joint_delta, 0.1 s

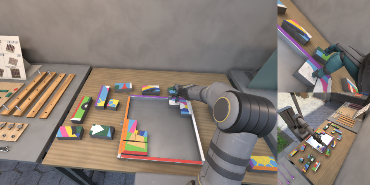R joints 21 28 18 107 59 -1 -68, 593 -18 78, 18 1 -98, 98 2 18, 70, tips 12 -2 104, 18 81 105, 3 81 105. Torso joints 495. Base. Camera 20 164 669, 70 5 -71, 7 -100 0

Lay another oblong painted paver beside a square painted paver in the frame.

R306540251401509639544499t500501500i500500500m500500500 B500500500
